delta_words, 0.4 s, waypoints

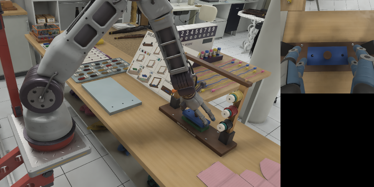R 298 568 828, 46 82 33, 60 -1 -80, 126, tips 19 -74 147, 18 74 147, -18 66 149, -18 -66 149. Base. Camera 648, 4 51 86, 100 -8 0

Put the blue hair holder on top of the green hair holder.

R left 53 up 28 near 39 tipaway 0t500500500i500500500m500507498r500493497 B500500500
